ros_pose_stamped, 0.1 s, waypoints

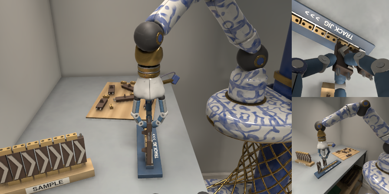R 516 203 978, -1 0 -100, 20 98 -1, 15, tips 0 -15 145, 13 7 146, -14 8 146. Base. Camera 678 843 1375, -21 -88 -43, -97 24 -1
pose: {position: {x: 0.5161, y: 0.2025, z: 0.9777}, orientation: {x: -0.103, y: -0.995, z: 0.003, w: 0.002}}
gripper: {position: 0.0149}
thumb: {thumb_x: 0.0000, thumb_y: -0.0154, thumb_z: 0.1452}
index: {index_x: 0.0132, index_y: 0.0075, index_z: 0.1457}
middle: {middle_x: -0.0139, middle_y: 0.0076, middle_z: 0.1457}
base: {forward: 0.0000, left: 0.0000, turn_left: 0.000}

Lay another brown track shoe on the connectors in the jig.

pose: {position: {x: 0.5194, y: 0.2169, z: 0.9756}, orientation: {x: -0.082, y: -0.997, z: -0.001, w: -0.002}}
gripper: {position: 0.0004}
thumb: {thumb_x: 0.0000, thumb_y: -0.0101, thumb_z: 0.1433}
index: {index_x: 0.0028, index_y: 0.0035, index_z: 0.1406}
middle: {middle_x: -0.0030, middle_y: 0.0042, middle_z: 0.1407}
base: {forward: 0.0005, left: -0.0008, turn_left: 0.000}
